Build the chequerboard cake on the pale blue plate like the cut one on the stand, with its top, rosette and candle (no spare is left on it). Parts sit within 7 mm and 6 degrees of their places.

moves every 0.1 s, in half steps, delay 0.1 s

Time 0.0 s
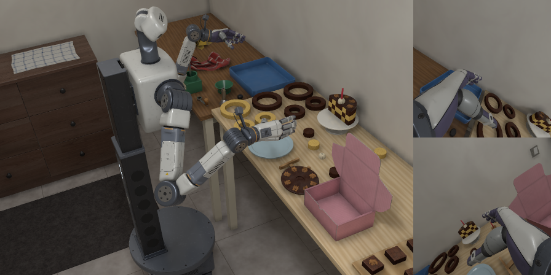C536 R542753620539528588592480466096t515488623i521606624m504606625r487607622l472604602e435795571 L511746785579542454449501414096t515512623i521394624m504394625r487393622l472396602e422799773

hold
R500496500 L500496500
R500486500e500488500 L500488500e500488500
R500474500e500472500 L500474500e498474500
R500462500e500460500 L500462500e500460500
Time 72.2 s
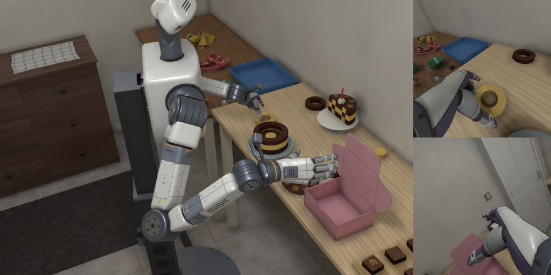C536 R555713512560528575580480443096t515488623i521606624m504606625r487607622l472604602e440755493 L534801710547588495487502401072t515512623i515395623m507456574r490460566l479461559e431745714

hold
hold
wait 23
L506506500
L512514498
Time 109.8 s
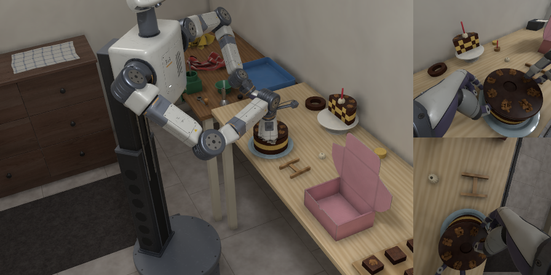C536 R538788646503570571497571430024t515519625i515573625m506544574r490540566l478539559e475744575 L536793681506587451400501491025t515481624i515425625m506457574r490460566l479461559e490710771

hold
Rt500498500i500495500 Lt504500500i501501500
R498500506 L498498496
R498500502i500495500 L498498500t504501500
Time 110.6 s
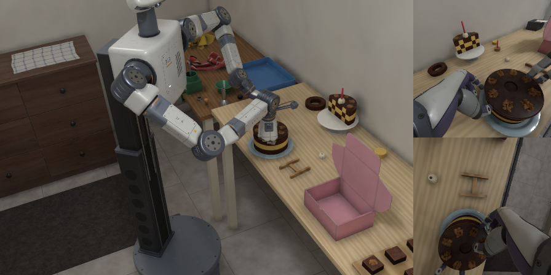C536 R537788645503570572498572430025t515518625i516571626m506544574r490540566l478539559e475744574 L536793682505587450400501492026t518482625i516426626m506457574r490460566l479461559e489709772

R490468456i499504500 L520464497500492498500t498500500i499498500
R484460433i500505501 L539452473498484498500t497500500
R477470411i500505501 L556458448496474498500t497500500
R470486399e459496417 L570474432496468498500e546574450
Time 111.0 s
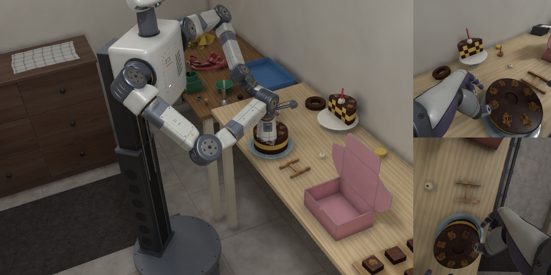C536 R534781632503570572498572430027t515517625i515575626m506544574r490540566l478539559e471743563 L544784678512586450402502481027t516482625i515424626m506457574r490460566l479461559e492710770

R470500395e451496418 L572490427498466498500
R470504395e447496422 L572500427498464498500
R468512397e441498428 L566508432496464498500
R469518401e440496436 L564512436496464498500
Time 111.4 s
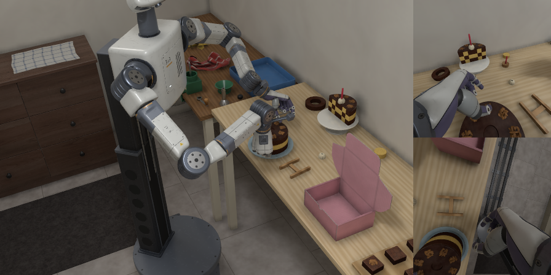C536 R528782613503570572497572431028t515517625i515576626m506544574r490540566l478539559e463743550 L557784665523585452408502460027t516482625i515424626m506457574r490460566l479461559e500724759

R471528405e440496442 L564518436496464496500
R475534413e444496452 L564524436496464496500
R482536433e457498467 L564536436496464498500
R488528454 L564546436496464498500
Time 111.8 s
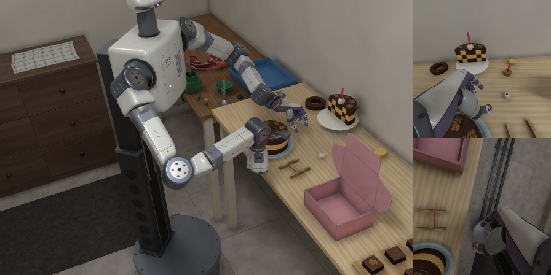C536 R522788593503569572497572431028t515517625i515576626m506544574r490540566l478539559e450742538 L571788652537583457422502438027t516482625i515424626m506457574r490460566l479461559e508740738

R493516480 L558560440498468498500
R498506494 L552564448498472498500
L539556463498482498500e505518418
L525542477498490498500e504508448
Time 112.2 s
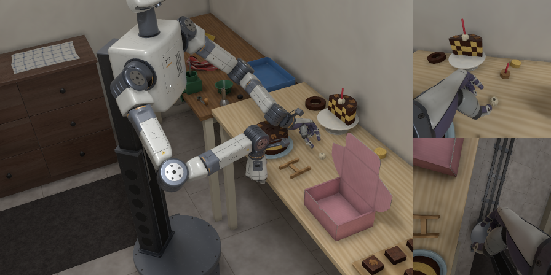C536 R521791589503569572498572431028t515517625i515576626m506544574r490540566l478539559e446742535 L583800640546582464437501422027t516482625i515424626m506457574r490460566l479461559e511749714

L512524492500496498500
L502510498
hold
hold
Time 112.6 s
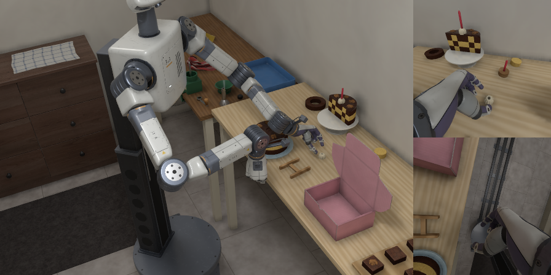C536 R521791590503570572497572430028t515517625i515576626m506544574r490540566l478539559e446742535 L585804638547581465440501420027t516482625i515424626m506457574r490460566l479461559e511750707

hold
L506508496
L512514492
L516524489
L516532489
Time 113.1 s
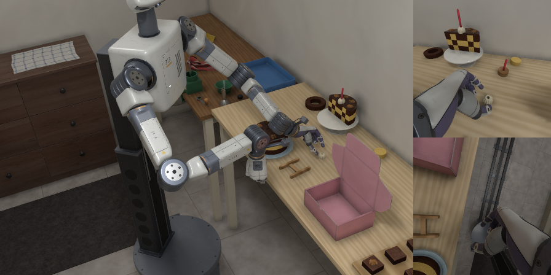C536 R521791590503570572497572430028t515517625i515576626m506544574r490540566l478539559e446742535 L587806637547581465439502420027t516482625i515424626m506457574r490460566l479461559e511751704

L512532492
L506524496
hold
hold
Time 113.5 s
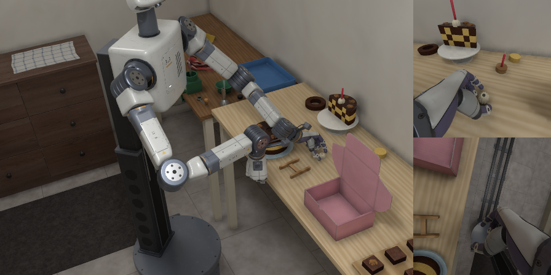C536 R521791589503570572497572431028t515517625i515576626m506544574r490540566l478539559e446742535 L589812635547581466439502420027t516482625i515424626m506457574r490460566l479461559e510751700

L500500500
hold
hold
Lt500494500i500505500
hold
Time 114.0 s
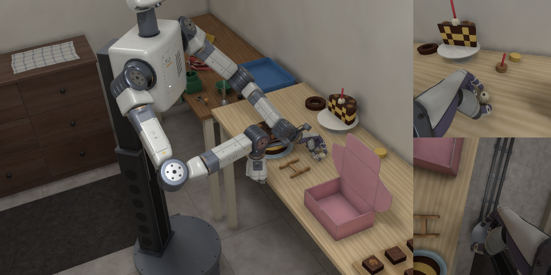C536 R521791590503570572497572431028t515517625i515576626m506544574r490540566l478539559e446742535 L589812635547581465439502420027t516482625i515424626m506457574r490460566l479461559e510751700

Li500506500
Lt500495500i500506500
Li500506500
Lt499495500i500506500
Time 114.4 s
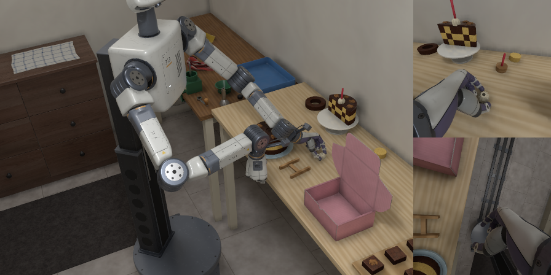C536 R521791590503570572497572431028t515517625i515576626m506544574r490540566l478539559e446742535 L589812635547581465439501420016t516475625i515431626m506457574r490460566l479461559e510751700

Lt499495500i500506500
Lt500496499i500504499r500500499
Lt501494498i501506498m500500497r500500497l500500498
hold
L500492500t501491498i501508498m500500497r500500497l500500497
L498474502m500500497r500500497
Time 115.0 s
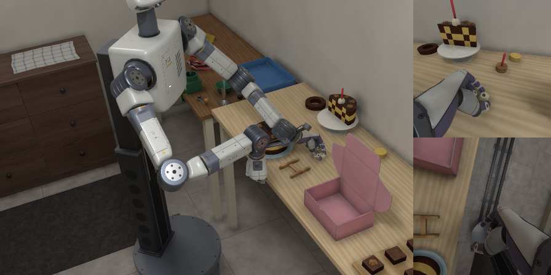C536 R521791590503570572497572431028t515517625i515576626m506544574r490540566l478539559e446742535 L589812635547581465439501420013t515474624i515434625m506456572r490460564l479461558e510751700

L494446504t500492499m500500497r500500497l501499498e513486526
L488422508e515482535
L474408513m500500497r500499498l500499498e512482546
L455408522e504486554
